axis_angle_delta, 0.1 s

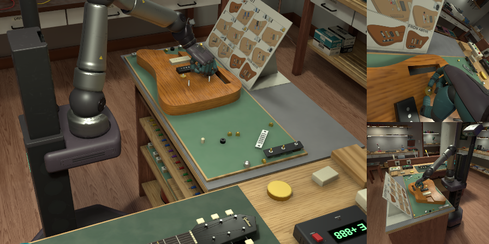R 535 111 912, 0 0 -100, 71 -71 -1, 12, tips 16 27 106, 18 65 108, 7 43 66, -10 41 59, -21 41 54. Base. Camera -184 -1321 1831, 33 74 -58, 92 -39 2

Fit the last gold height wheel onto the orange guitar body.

position: 0.0 0.0 0.0; rotation: -0.05 0.97 -0.24 0.1; gripper: 1.8; thumb: 0.0 -0.4 0.0; index: -0.1 0.5 0.0; middle: 0.0 0.0 0.5; ring: 0.0 0.0 0.1; little: 0.0 -0.1 0.4
base: 0.0 0.0 0.0
